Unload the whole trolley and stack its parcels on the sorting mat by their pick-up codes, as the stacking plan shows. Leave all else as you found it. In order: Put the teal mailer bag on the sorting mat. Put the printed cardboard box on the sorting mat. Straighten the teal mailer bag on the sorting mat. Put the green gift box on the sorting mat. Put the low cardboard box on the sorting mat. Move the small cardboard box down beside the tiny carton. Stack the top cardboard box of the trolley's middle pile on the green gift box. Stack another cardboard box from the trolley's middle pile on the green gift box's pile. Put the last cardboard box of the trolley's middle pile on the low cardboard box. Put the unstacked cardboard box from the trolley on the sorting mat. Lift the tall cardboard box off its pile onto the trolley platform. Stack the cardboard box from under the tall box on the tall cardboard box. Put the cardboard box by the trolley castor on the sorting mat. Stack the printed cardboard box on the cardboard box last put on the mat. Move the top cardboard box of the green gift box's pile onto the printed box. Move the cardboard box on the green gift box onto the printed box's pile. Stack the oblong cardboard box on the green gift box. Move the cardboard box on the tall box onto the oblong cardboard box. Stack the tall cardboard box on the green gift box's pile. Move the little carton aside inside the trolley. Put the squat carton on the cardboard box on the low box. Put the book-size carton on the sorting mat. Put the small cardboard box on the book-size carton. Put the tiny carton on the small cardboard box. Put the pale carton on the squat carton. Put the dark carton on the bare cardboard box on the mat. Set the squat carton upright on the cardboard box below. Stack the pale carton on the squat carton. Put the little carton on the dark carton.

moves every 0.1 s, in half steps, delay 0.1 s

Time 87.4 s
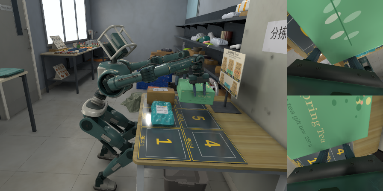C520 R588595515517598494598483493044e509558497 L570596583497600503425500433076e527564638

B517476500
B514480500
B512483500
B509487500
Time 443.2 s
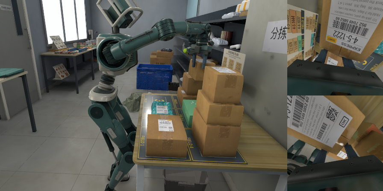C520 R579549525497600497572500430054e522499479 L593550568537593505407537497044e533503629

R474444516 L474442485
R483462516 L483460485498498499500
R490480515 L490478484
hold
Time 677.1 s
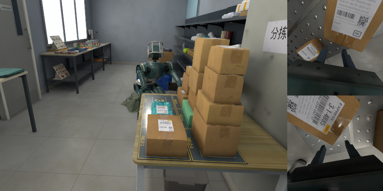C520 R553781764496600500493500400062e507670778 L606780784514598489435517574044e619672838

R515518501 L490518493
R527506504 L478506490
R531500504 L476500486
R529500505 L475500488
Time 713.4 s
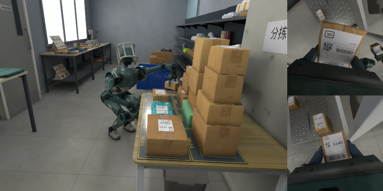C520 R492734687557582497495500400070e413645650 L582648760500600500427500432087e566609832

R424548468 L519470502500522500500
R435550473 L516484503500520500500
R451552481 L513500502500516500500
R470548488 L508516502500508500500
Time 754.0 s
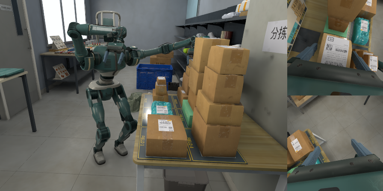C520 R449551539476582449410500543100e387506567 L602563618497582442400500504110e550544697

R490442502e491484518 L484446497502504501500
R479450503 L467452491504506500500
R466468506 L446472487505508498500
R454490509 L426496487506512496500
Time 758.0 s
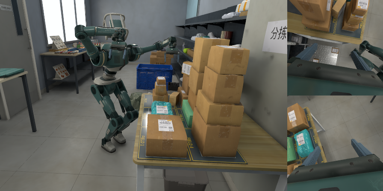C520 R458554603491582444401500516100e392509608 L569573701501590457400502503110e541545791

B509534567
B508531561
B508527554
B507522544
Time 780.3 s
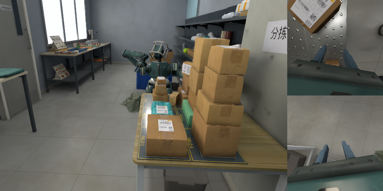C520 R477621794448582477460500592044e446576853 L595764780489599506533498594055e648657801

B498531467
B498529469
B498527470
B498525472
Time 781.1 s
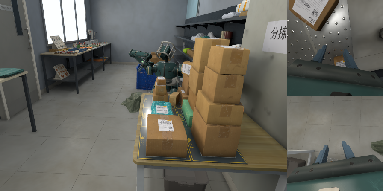C520 R485621806445582486475500597044e463576868 L599764774490599508548498588055e655657786

B499514484
B499512487
B499509490
B499507493
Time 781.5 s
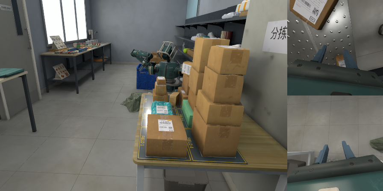C520 R488621809444582488480500598044e469576873 L600764771491599508552498585055e657657781

B500504496
hold
hold
hold
hold
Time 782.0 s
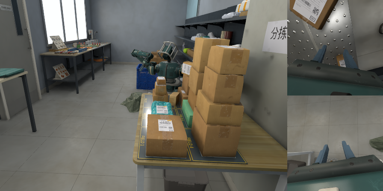C520 R489621810444582489481500598044e470576874 L600764771491599508553498585055e657657780

R505512498503496499500 L498500499
R512526494504490500500 L496498498500498500500
R518542491507482499500 L495496496498496499500
R525556490510476498500 L492494494499496497500
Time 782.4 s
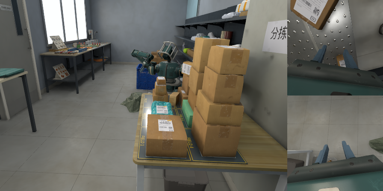C520 R491627809445583487473497596044e470578871 L600764770491599508551498586055e657657780

R530570488512472499500 L490494493499494497500
R534578485512468497500e501512465 L491494491499494497500
R535580483512468497500 L491492491499494497500
R535580483512468497500 L488492492498494499500
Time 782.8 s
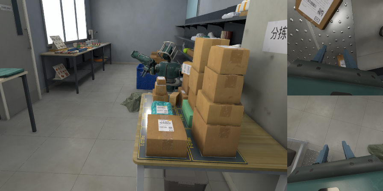C520 R498643805450585483452489587044e470580863 L598762768493600507547498588055e655657779

R536584486514466498500 L488494492498494499500
R536582486514466498500 L491494491499494497500
R535582483514466498500 L491492491499494497500
R534580485513468495500e513526451 L491492491499494497500
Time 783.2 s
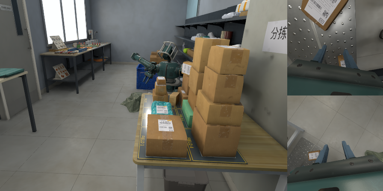C520 R506661802455587480432481570044e471586851 L596761767494600505543498590055e653656778

R536580486513468495500 L491492491499494497500
R536580486512466497500 L491494491497494496500
R536582486514466498500 L490494493497494496500
R536582484514468498500 L490494493498494499500
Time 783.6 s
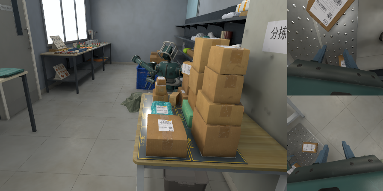C520 R514679799462590480416476549044e475594840 L594759765496600504539498592055e651656777

R536582484512468497500e524540450 L489492490498494499500
R534580485512466497500e523538456 L489492490499494497500
R534580485512466497500e525546457 L488492492499494497500
R536582486514468498500e528552456 L490494493499492497500
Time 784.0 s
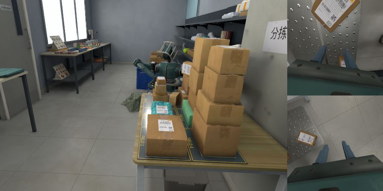C520 R521695796467592480407473527044e479601831 L591758763497600503535498594055e649656777

R536580486514468498500e525558461 L491494491499494497500
R536582486513466495500e517574468 L491492491499494497500
R536582486513466495500e517576473 L491492491498494499500
R536580486512466497500e526568475 L490492493498494499500
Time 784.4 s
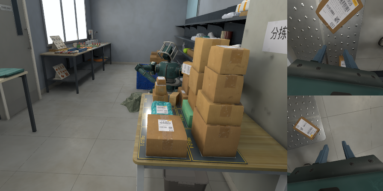C520 R530716793475595483404474497044e486618821 L589756761499600501530499595055e647655776

R536580486512468497500e520576481 L490494493499494497500
R536580486514468498500e522578486 L490494493499494497500
R536580486514466498500e534570485 L491494491497494496500
R536580486512466497500e529578494 L491494491497494496500
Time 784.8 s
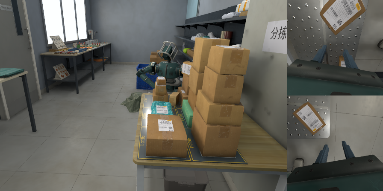C520 R536731790479597487407476473044e490631818 L587755760500600501526499597055e645655776

R532582489512470497500 L490500493499494497500
R529582490510472498500 L490506493498494499500
R525578490508476497500e533568505 L494518495498496499500
R517568493505484498500e523566513 L497528496
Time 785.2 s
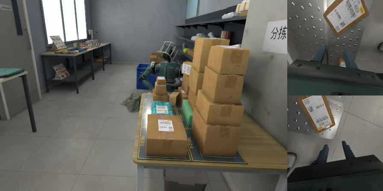C520 R544752787483598493416482449044e500651817 L585756758502600499522501598055e641656776

R508552497503492499500e520546510 L498532499500498500500
R504536500 L498528499
R501518498 L500516500
R500506500
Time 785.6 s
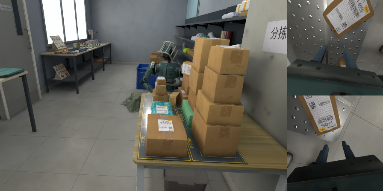C520 R545760787484598494418483446044e503658819 L585762758502600499521500598055e639660777

hold
hold
R502514496 L498514499
R503530495 L497532501
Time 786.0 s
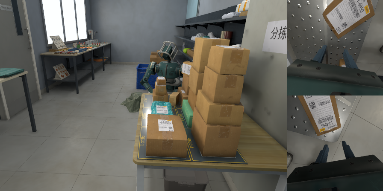C520 R545761787484598493418483446044e503658819 L585762758502600499521501598055e639660777

R504552495 L496554503501500498500
R502568492e529558523 L496568500
R503578495e538566527 L495576502
R503572495e545554526 L496572500
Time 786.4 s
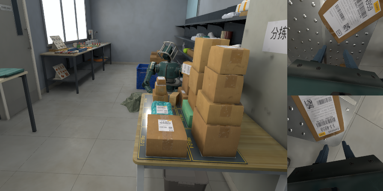C520 R546775786484598494417483446044e510670823 L584777758503600500521500598055e630670783

R503558495 L497558501
R502540496 L499540502
R509520491 L488520506
R517506484 L475506510
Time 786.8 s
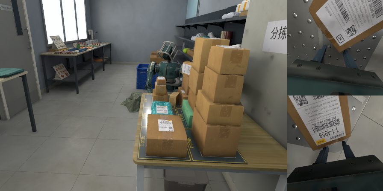C520 R547785785483598494418483446044e519677827 L582786758503600499521500598055e623678790

R518500480 L470500512
R518500482e533498496 L474500512
R518500482e533496496 L473500516
R521498479e532498498 L469500523
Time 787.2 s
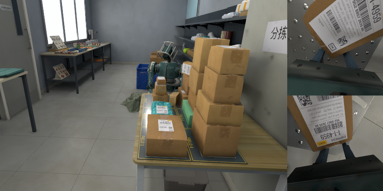C520 R549785782483598495418483446044e525677826 L579786758504600498519501598058e619678791

R520498481e527500500 L467500526
hold
L469500527505508504506
R521498484495498496500
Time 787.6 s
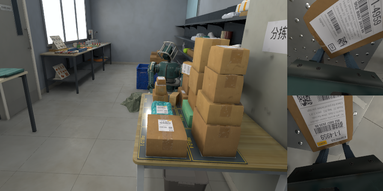C520 R549785782482598495418482446044e526677826 L579786758505600498517501599059e619678792

hold
hold
R521494484 L471498528503508504504
R520490485 L471492528
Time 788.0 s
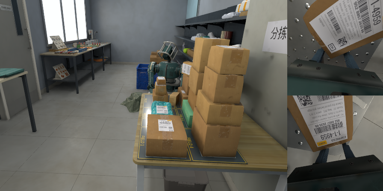C520 R549785782482598495418482446044e525677826 L579786758504600498517501599058e619678791

R520484485e499498497 L471488528
R519478483e495496497 L470486525503510504504
R519478483 L470488525
R522480482 L472492526503508504504
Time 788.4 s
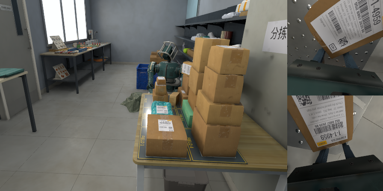C520 R548783782482598495418482446044e523676826 L579783758505600498518501598055e621676789

L473496529
L473498529505508504504
hold
L470502530505508504504
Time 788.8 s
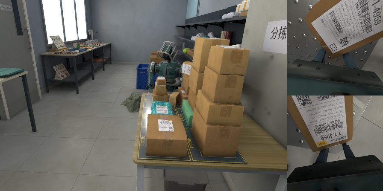C520 R548782782482598495418482446044e522676826 L579782758505600498517501599052e622675789

hold
L470502530505510504504
hold
L472500531503508504504
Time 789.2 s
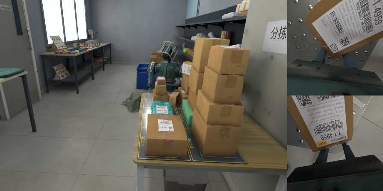C520 R548782782482598495418482446044e522676826 L579782758505600498518501598049e621676789

hold
L470500530505508504504
hold
L469502532505508504504
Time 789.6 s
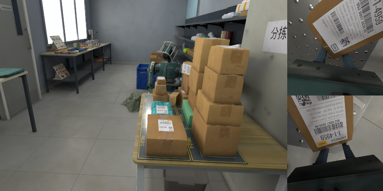C520 R548782782482598495418482445044e522676826 L579782757505600498517501598046e621675789

hold
L471502533504508506504
hold
R520482481 L469496532
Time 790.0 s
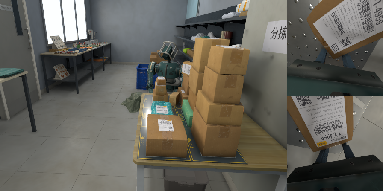C520 R549783782482598495418482445044e522676826 L579782757505600498517502599044e622675789

R516470481495500496500 L466484533505506504500e497484488
R512454479495496496500 L466466533505504504500
R508434479495494496500 L465446532505500504500
R502418481495490496500 L462430533505496504504
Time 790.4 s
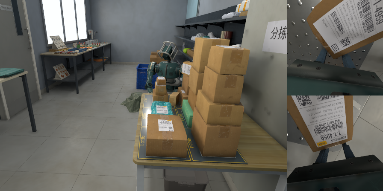C520 R547775782482598494420482442044e514671823 L578775758504600498515501599044e625670784

R497406479495486496500 L459414534503492504500
R494400480498484495500e446430478 L459408534503490504500
R493398481498484495500e449426482 L458406531505488504500
R493398481498484495500e452428488 L459404529505488504500e509444476
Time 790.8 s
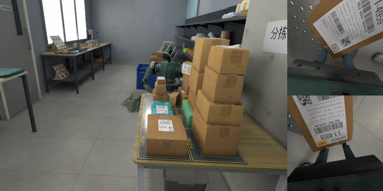C520 R542759781483598492426482435044e503660820 L575759761505600499505501600044e630661778

R494398484498484495500e456430494 L460402527503488504500e506444478
R495400482498482495500 L461406526502486505500e506448483
R494398484497482496500 L461404526500486504500
R496400485498482495500 L462402524501486503500
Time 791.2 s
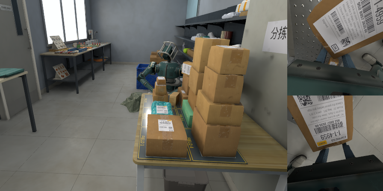C520 R535739779484598490435482426044e492645819 L572740763504600500493500600044e634650774

R498400486498482495500 L463402522501486503500
R498400486498482495500 L464402520501486503500
R498402486498480495500e474436512 L464402520501486503500e488448492
R498402486498480495500 L462402519501484503500
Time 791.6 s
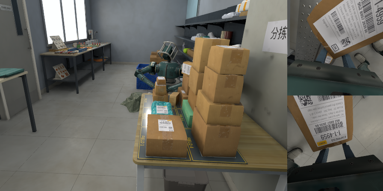C520 R530719777486598488444482419044e483633822 L568720766504600501481500598044e636640771

R497400488498480495500 L463400518500484504500
R499402488500480496500 L463402518500484504500
R499404488499480497500 L464402516501484503500
R499402488497480496500e486450520 L464400516499484502500e479448503
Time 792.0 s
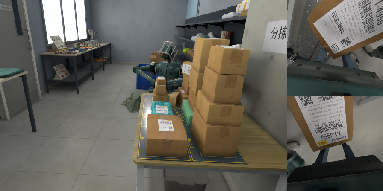C520 R525698774487598487455482412045e477621827 L564700769504600501468500595044e636630770

R500404491500480496500e490450520 L464398516499484502500e477446502
R500404491500480496500 L464400514501484503500e476452504
R500404491499480497500 L463402513501484503500e475454506
R501404489499478497500 L463402511501484503500e472450508
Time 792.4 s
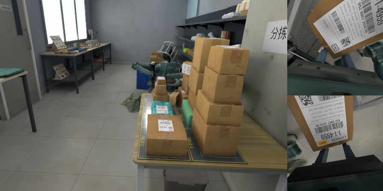C520 R519676771489598485468483407045e473609833 L559678772504600502455500589044e632618771

R503404490499478497500 L463400511500482504500
R502406492499478497500 L463402511500482504500
R502404492499478497500 L463400511501482503500
R503406493499478497500 L463400511501482503500
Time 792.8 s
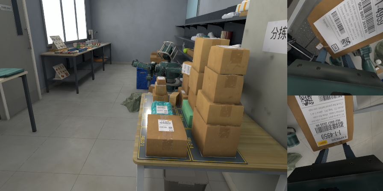C520 R515656768492598484480483404046e473602837 L555657774504600502444500583044e628608773

R503406493499478497500e509464509 L464402509500482504500e465448521
R503408493499478497500e514462507 L465404508500484504500e466446524
R503404493499476497500e518462504 L465400508501482503500
R503406493499476497500 L465402508501482503500
